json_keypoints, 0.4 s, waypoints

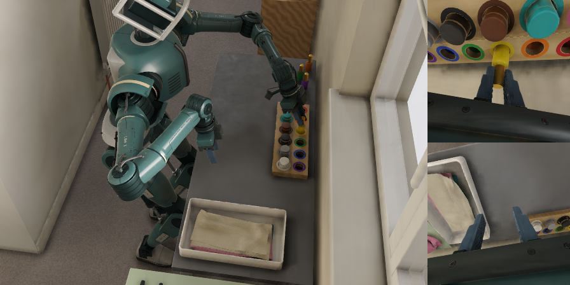R 303 -263 202, 21 2 -98, -9 100 0, 46. L 574 56 83, 45 -15 -88, 33 94 1, 16. Base. Camera 491 -1268 1399, -12 65 -75, 98 19 0
{"right": {"points": [277.8, -265.5, 319.7, 305.6, -296.1, 202.3, 299.8, -230.4, 202.3]}, "left": {"points": [520.4, 73.8, 189.1, 580.0, 72.6, 83.4, 568.0, 38.5, 83.2]}, "base": [0.0, 0.0, 0.000]}

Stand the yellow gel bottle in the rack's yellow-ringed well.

{"right": {"points": [278.0, -265.4, 319.6, 305.8, -296.0, 202.2, 300.0, -230.3, 202.2]}, "left": {"points": [520.5, 73.9, 179.2, 577.5, 65.0, 73.5, 570.8, 46.1, 73.4]}, "base": [0.0, -0.2, 0.000]}
